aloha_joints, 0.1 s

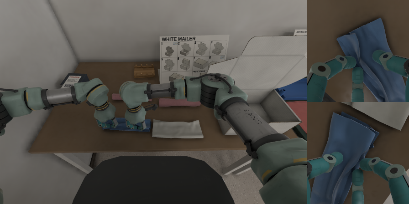R joints 76 1 -98 87 106 -97 -52, 437 79 37, 0 -1 -100, -98 18 0, 22, tips 0 -34 147, 10 6 146, -10 6 147. L joints 73 44 -94 109 -136 95 38, 447 215 37, 0 0 -100, 100 -1 0, 22, tips 0 34 147, 10 -6 147, -10 -6 147. Torso joints 394. Base. Head 0 50. Camera 104 2 624, 64 0 -77, 0 -100 0
[1.280, 0.775, -1.640, 1.911, -2.371, 1.664, 0.663, 0.16, 0.000, 0.034, 0.147, 0.010, -0.006, 0.147, -0.010, -0.006, 0.147, 1.328, 0.018, -1.716, 1.518, 1.851, -1.701, -0.910, 0.16, 0.000, -0.034, 0.147, 0.010, 0.006, 0.146, -0.010, 0.006, 0.147, 0.394, 0.000, 0.000, 0.000, 0.001, 0.872]

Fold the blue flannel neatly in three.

[1.263, 0.768, -1.642, 1.891, -2.380, 1.646, 0.663, 0.16, 0.000, 0.034, 0.146, 0.010, -0.006, 0.146, -0.010, -0.006, 0.146, 1.307, 0.021, -1.717, 1.506, 1.818, -1.684, -0.921, 0.16, 0.000, -0.034, 0.146, 0.010, 0.006, 0.146, -0.011, 0.006, 0.147, 0.394, 0.000, 0.000, 0.000, 0.001, 0.872]
